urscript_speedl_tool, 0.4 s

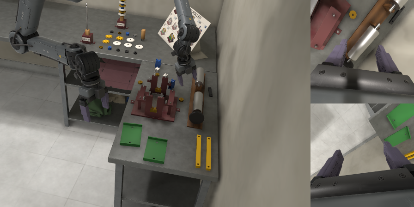R -146 801 920, 14 98 -10, 56 0 83, 94. L 264 904 1343, 30 94 14, 87 -33 35, 67. Base. Camera 1084, 6 62 78, 99 -10 0

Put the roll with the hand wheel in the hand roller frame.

speedl(in_tool([0.000, 0.000, 0.000, 0.00, 0.00, 0.00]), a=5) # right
rq_move(0) # right
speedl(in_tool([-0.128, 0.061, 0.152, -0.35, -0.45, 0.97]), a=5) # left
rq_move(72) # left
set_base([0.000, 0.000, 0.000])
